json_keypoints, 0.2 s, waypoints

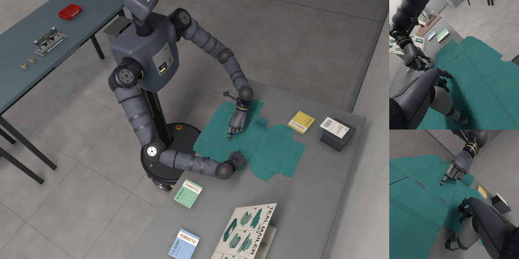R 580 -174 15, 0 14 -99, 0 99 14, 27, tips 16 18 107, 16 76 108, 6 43 74, -10 40 66, -21 39 60. L 489 12 12, 1 0 -100, -3 100 0, 74, tips 15 14 123, 15 -107 123, 6 -44 75, -10 -40 67, -21 -39 59. Base. Camera 837 -760 1255, -36 45 -82, 86 51 -10
{"right": {"points": [579.6, -190.3, 134.2, 580.0, -197.1, 12.1, 580.2, -150.5, 18.6], "thumb": [15.8, 17.7, 106.6], "index": [16.1, 76.0, 107.6], "middle": [6.0, 43.5, 74.4], "ring": [-9.7, 39.9, 66.1], "little": [-21.4, 38.9, 59.6]}, "left": {"points": [487.6, 12.1, 132.0, 487.0, 58.7, 11.9, 490.2, -35.0, 12.2], "thumb": [15.2, 13.7, 122.5], "index": [15.2, -106.6, 122.9], "middle": [6.0, -43.6, 74.7], "ring": [-9.9, -39.9, 66.6], "little": [-21.3, -38.8, 59.2]}, "base": [0.0, 0.0, 0.000]}

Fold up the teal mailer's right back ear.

{"right": {"points": [581.1, -185.8, 116.6, 581.3, -192.5, -5.5, 581.5, -145.9, 1.0], "thumb": [15.6, 17.5, 106.5], "index": [15.7, 76.1, 107.6], "middle": [6.0, 43.5, 73.9], "ring": [-9.7, 39.7, 66.4], "little": [-21.2, 38.8, 59.8]}, "left": {"points": [487.8, 13.3, 120.3, 486.8, 52.2, 0.2, 489.3, -26.1, 0.4], "thumb": [14.1, 3.0, 125.4], "index": [16.0, -91.7, 127.5], "middle": [6.0, -43.6, 74.6], "ring": [-9.8, -40.4, 66.3], "little": [-20.9, -38.8, 60.0]}, "base": [0.0, 0.0, -0.001]}
